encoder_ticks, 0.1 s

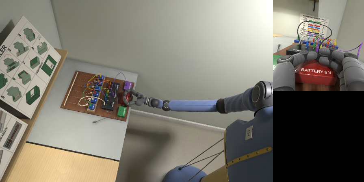R joints -7 26 -7 83 12 12 111, 805 -489 68, 100 -3 1, -3 -99 11, 4, tips 0 -15 158, 15 11 159, -15 12 160. Torso joints 936. Base. Camera 726 438 1557, -1 -56 -83, -98 -16 12
1972,2340,1970,2997,2184,2190,3310,4,0,-15,158,15,11,159,-15,12,160,936,0,0,2048

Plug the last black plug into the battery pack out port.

1974,2336,1971,2989,2186,2202,3311,0,0,-9,155,15,6,157,-15,6,158,936,0,0,2048
